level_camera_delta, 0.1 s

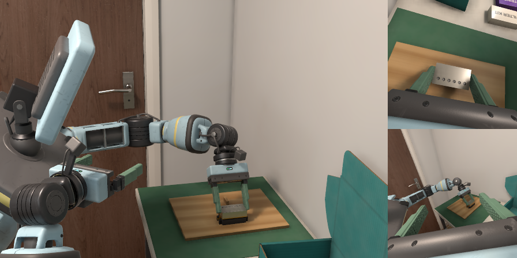R -161 420 920, 43 7 90, 90 -3 -43, 110. L 115 700 1254, 13 82 -56, -97 -1 -24, 71. Camera 1552, 0 35 94, 100 -1 0

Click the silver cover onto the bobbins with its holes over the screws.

R500500500 L500500501500500500490
